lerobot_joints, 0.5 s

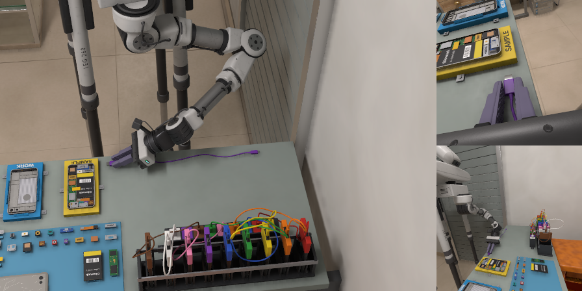R joints -92 72 128 140 -103 -46 -110, 432 -136 15, -16 -85 -51, -98 18 0, 15. Torso joints 654. Base. Camera 1721 -283 1624, -60 22 -77, 31 95 3
{"j1.pos": -91.8, "j2.pos": 72.2, "j3.pos": 128.5, "j4.pos": 140.3, "j5.pos": -103.4, "j6.pos": -45.7, "j7.pos": -110.1, "grip.pos": 14, "t1.pos": 653.9, "forward.pos": 0.0, "left.pos": 0.0, "turn_left.pos": 0.0}

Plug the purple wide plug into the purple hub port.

{"j1.pos": -90.4, "j2.pos": 74.1, "j3.pos": 124.9, "j4.pos": 141.8, "j5.pos": -103.7, "j6.pos": -46.4, "j7.pos": -113.8, "grip.pos": 0, "t1.pos": 653.5, "forward.pos": 0.1, "left.pos": -0.1, "turn_left.pos": 0.0}
